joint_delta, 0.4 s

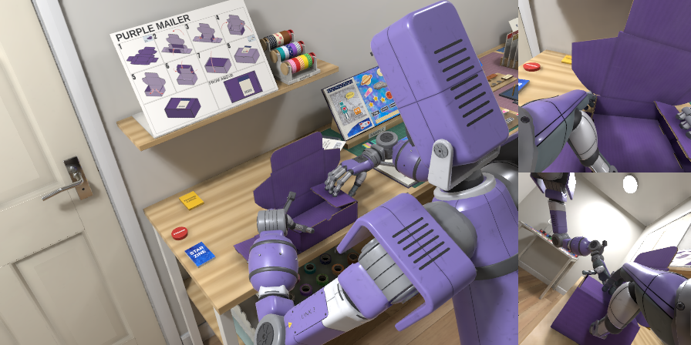R joints 69 27 -23 60 113 -87 -87, 550 -116 874, 1 66 -75, -1 75 66, 60, tips 15 9 125, 21 83 125, 4 85 124, -12 88 121. L joints 56 31 -31 104 43 -62 66, 559 65 854, 0 -70 -71, -96 -19 19, 96, tips 15 32 110, 21 -125 111, 4 -126 113, -12 -126 108. Torso joints 397. Base. Camera -283 614 1736, 72 -40 -56, -55 -83 -12

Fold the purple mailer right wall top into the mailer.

R498487495490490509490509t499495498i501507500m500502501r500500500 L490501497495489524484500t487488505i502502501m500500500r500500500 B500500500
